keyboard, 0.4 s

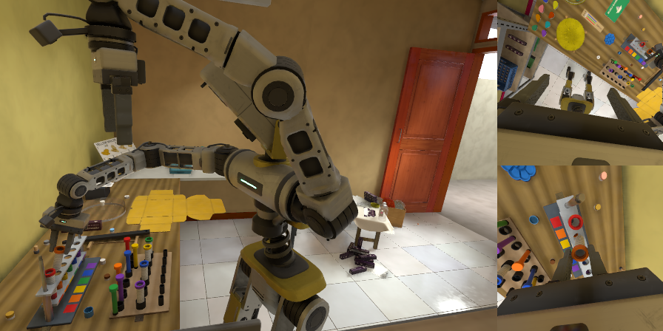R -539 506 741, -26 96 -4, -95 -26 -17, 29. L -212 81 454, 0 100 0, -56 0 83, 110. Base. Camera 693, 2 27 96, 100 -7 0

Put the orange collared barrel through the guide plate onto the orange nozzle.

R> d1 f13 j1 x10
